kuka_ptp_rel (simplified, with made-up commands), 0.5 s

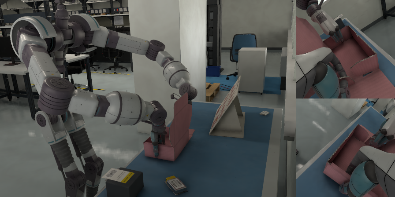R joints 76 35 -94 88 88 -54 -48, 618 -74 35, 2 -22 -97, -10 97 -23, 0, tips 22 39 153, 26 63 151, 9 56 79. L joints 78 44 -98 82 113 -43 -67, 651 160 35, 0 1 -100, -5 100 1, 0, tips 23 -46 132, 28 -66 135, 9 -56 78. Torso joints 548. Base. Camera 1150 -1189 714, -43 85 -30, 90 44 -6

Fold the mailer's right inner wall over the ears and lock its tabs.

R: PTP_REL {A1 -5.61, A2 3.62, A3 7.23, A4 -1.37, A5 12.43, A6 3.08, A7 -14.22}
L: PTP_REL {A1 -0.10, A2 0.00, A3 -0.04, A4 0.03, A5 -0.03, A6 0.06, A7 0.02}
